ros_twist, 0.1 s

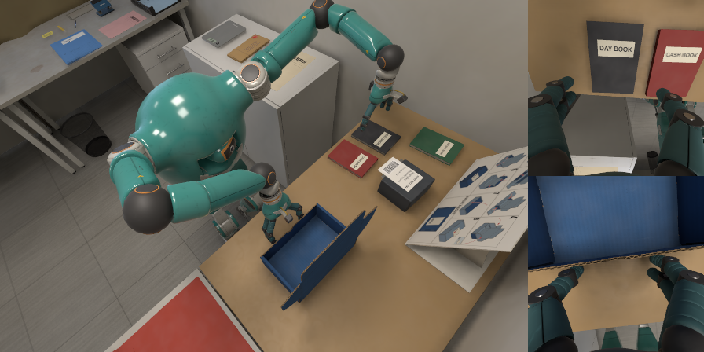R 468 -9 846, 33 -3 -94, -11 -99 -1, 92, tips 0 -56 145, 12 54 147, -12 54 147. L 413 498 905, 0 0 -100, 3 -100 0, 117, tips 0 68 146, 12 -66 147, -12 -66 147. Base. Camera 748 -208 1678, -48 28 -83, 67 73 -14

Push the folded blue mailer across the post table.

right_twist: {linear: {x: 0.000, y: 0.000, z: 0.000}, angular: {x: 0.00, y: 0.00, z: 0.00}}
right_gripper: {position: 0.093}
right_thumb: {thumb_x: 0.000, thumb_y: 0.000, thumb_z: 0.000}
right_index: {index_x: 0.000, index_y: 0.000, index_z: 0.000}
right_middle: {middle_x: 0.000, middle_y: 0.000, middle_z: 0.000}
left_twist: {linear: {x: 0.000, y: 0.000, z: 0.000}, angular: {x: 0.00, y: 0.00, z: 0.00}}
left_gripper: {position: 0.118}
left_thumb: {thumb_x: 0.000, thumb_y: 0.000, thumb_z: 0.000}
left_index: {index_x: 0.000, index_y: 0.000, index_z: 0.000}
left_middle: {middle_x: 0.000, middle_y: 0.000, middle_z: 0.000}
cmd_vel: {linear: {x: 0.010, y: 0.000}, angular: {z: 0.00}}
